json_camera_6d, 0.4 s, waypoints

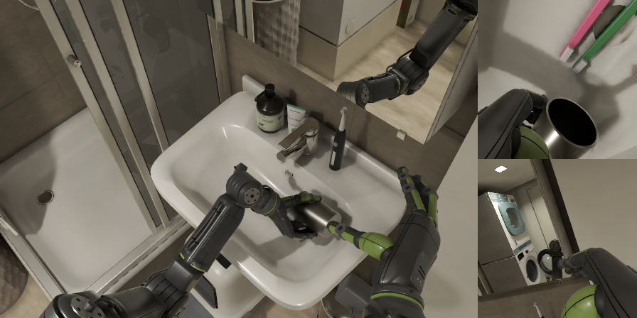R 176 58 603, -27 -44 86, 80 -59 -5, 96, tips 15 -12 123, 21 106 124, 4 106 125, -13 107 122, -28 104 102. L 182 128 1096, 94 -9 31, 9 -85 -53, 60, tips 15 -11 124, 21 -86 126, 4 -87 125, -12 -87 121, -27 -83 109. Camera 1853, -7 -59 -81
{"right": {"position": [0.176, 0.058, 0.603], "rotation": [-0.534, -0.674, -0.511, 0.803, -0.594, -0.055], "gripper": 0.096, "thumb": [0.015, -0.012, 0.123], "index": [0.021, 0.106, 0.124], "middle": [0.004, 0.106, 0.125], "ring": [-0.013, 0.107, 0.122], "little": [-0.028, 0.104, 0.102]}, "left": {"position": [0.182, 0.128, 1.096], "rotation": [-0.315, -0.526, 0.790, 0.091, -0.845, -0.526], "gripper": 0.060, "thumb": [0.015, -0.011, 0.124], "index": [0.021, -0.086, 0.126], "middle": [0.004, -0.087, 0.125], "ring": [-0.012, -0.087, 0.121], "little": [-0.027, -0.083, 0.109]}}

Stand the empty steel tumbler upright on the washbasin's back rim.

{"right": {"position": [0.176, 0.058, 0.603], "rotation": [-0.534, -0.673, -0.511, 0.802, -0.594, -0.055], "gripper": 0.096, "thumb": [0.015, -0.012, 0.123], "index": [0.021, 0.106, 0.124], "middle": [0.004, 0.106, 0.125], "ring": [-0.013, 0.107, 0.122], "little": [-0.028, 0.104, 0.102]}, "left": {"position": [0.219, 0.081, 1.057], "rotation": [-0.357, -0.828, 0.432, 0.164, -0.511, -0.844], "gripper": 0.046, "thumb": [0.016, -0.044, 0.117], "index": [0.020, -0.070, 0.125], "middle": [0.005, -0.071, 0.123], "ring": [-0.012, -0.080, 0.122], "little": [-0.027, -0.082, 0.109]}}
